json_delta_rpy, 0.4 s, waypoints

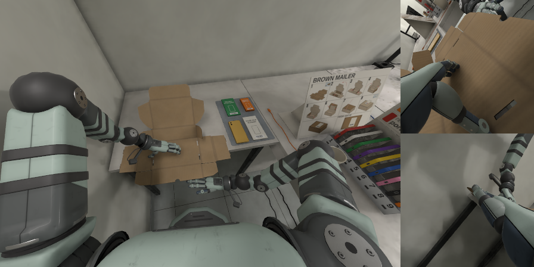R 271 -20 671, -8 66 -74, 19 74 64, 25, tips 46 87 62, 22 121 81, 4 129 85, -14 119 85. L 430 142 747, 2 -2 -100, -7 100 -2, 81, tips 13 32 88, 18 -110 90, 3 -113 90, -10 -111 88. Base. Head -5 54. Camera 123 -7 1340, 58 -5 -81, -8 -100 0

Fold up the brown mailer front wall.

{"right": {"position": {"x": -7.1, "y": 8.5, "z": 66.3}, "rotation": {"roll": -5.6, "pitch": 23.9, "yaw": -7.9}, "grip": 0.30, "thumb": {"thumb_x": 0.1, "thumb_y": 0.0, "thumb_z": 0.0}, "index": {"index_x": 0.0, "index_y": 0.1, "index_z": -0.1}, "middle": {"middle_x": -0.1, "middle_y": 0.0, "middle_z": 0.0}, "ring": {"ring_x": -0.3, "ring_y": 2.3, "ring_z": -3.3}}, "left": {"position": {"x": -1.7, "y": 1.6, "z": -12.1}, "rotation": {"roll": 1.0, "pitch": 0.7, "yaw": 0.3}, "thumb": {"thumb_x": -0.2, "thumb_y": -1.2, "thumb_z": 1.8}, "index": {"index_x": 0.2, "index_y": 0.2, "index_z": 0.1}, "middle": {"middle_x": 0.0, "middle_y": 11.5, "middle_z": 7.0}, "ring": {"ring_x": -0.2, "ring_y": 0.7, "ring_z": -0.5}}}
